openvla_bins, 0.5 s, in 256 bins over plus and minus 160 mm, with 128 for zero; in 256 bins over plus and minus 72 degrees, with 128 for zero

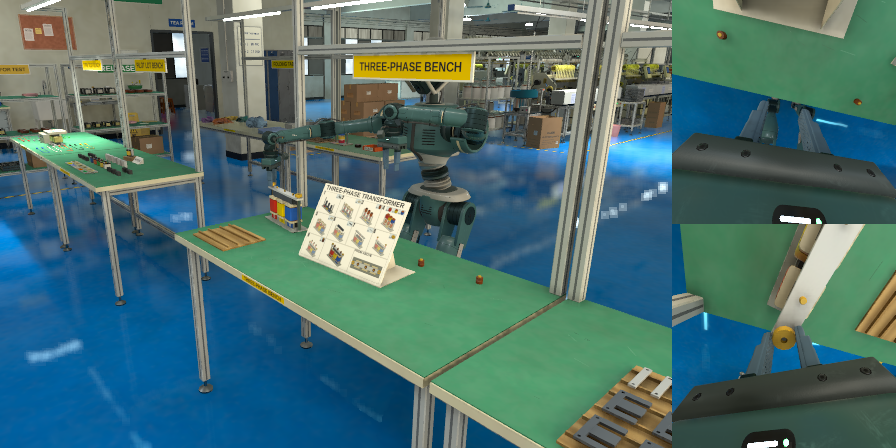R -299 -194 2386, 1 95 30, -32 29 -90, 30. L 212 -220 1950, 0 95 30, -66 -22 72, 43. Base. Camera 1506, 0 -95 -30

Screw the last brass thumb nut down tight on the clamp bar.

128 128 128 128 229 160 0 128 128 128 128 128 128 100 128 128 128
